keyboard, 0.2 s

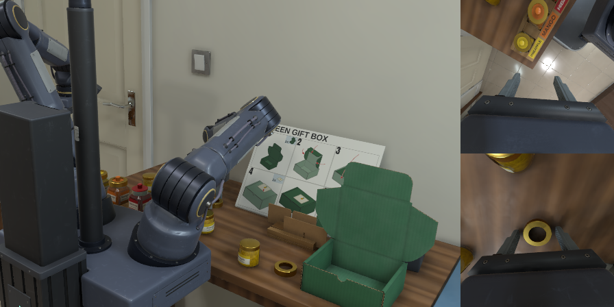R -27 671 1541, 0 100 0, 35 0 94, 76. L -474 445 1495, 0 100 0, -15 0 -99, 70. Base. Camera 686, 1 31 95, 100 -4 0

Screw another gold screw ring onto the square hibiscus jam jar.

R> x31
